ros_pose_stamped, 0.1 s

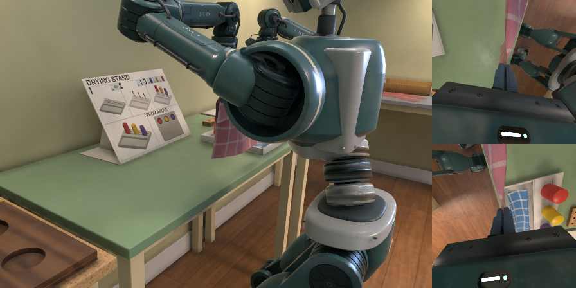R 315 -320 261, 0 1 -100, 100 -1 0, 2. L 321 -59 263, 1 -1 -100, -100 1 -1, 2. Base. Camera -211 799 436, 51 -80 -31, -84 -55 3
right_pose: {position: {x: 0.3146, y: -0.3205, z: 0.2610}, orientation: {x: -0.711, y: -0.703, z: -0.001, w: 0.004}}
right_gripper: {position: 0.0024}
left_pose: {position: {x: 0.3215, y: -0.0590, z: 0.2626}, orientation: {x: -0.704, y: 0.711, z: -0.006, w: 0.001}}
left_gripper: {position: 0.0023}
base: {forward: 0.0000, left: 0.0000, turn_left: 0.000}

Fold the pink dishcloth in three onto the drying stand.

right_pose: {position: {x: 0.3136, y: -0.3285, z: 0.2613}, orientation: {x: -0.711, y: -0.703, z: 0.001, w: 0.002}}
right_gripper: {position: 0.0014}
left_pose: {position: {x: 0.3205, y: -0.0664, z: 0.2628}, orientation: {x: -0.703, y: 0.711, z: -0.008, w: 0.000}}
left_gripper: {position: 0.0008}
base: {forward: 0.0000, left: -0.0002, turn_left: 0.000}
